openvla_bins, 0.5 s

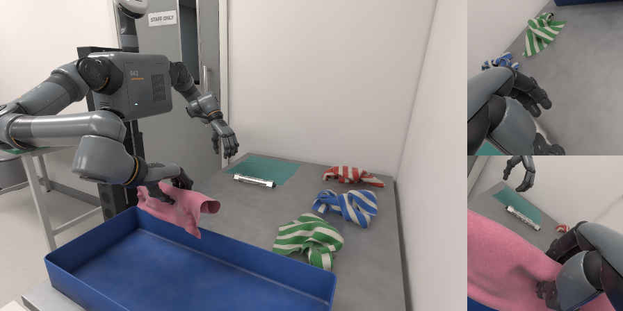R -150 105 633, 21 81 55, 59 -55 59, 3, tips 15 40 120, 25 61 123, 6 58 123, -14 61 120. L -47 -11 1042, 0 95 32, -66 -24 71, 49, tips 16 -13 123, 27 -79 124, 6 -80 125, -16 -80 121. Base. Camera 1260, 0 -95 -32

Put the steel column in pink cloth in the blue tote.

116 149 108 142 98 106 0 128 129 127 128 128 128 128 127 128 128 128 128 128 128 128 128 128 128 132 128 128 128 128 128 128 128 128 128 128 128 128 128 128 128
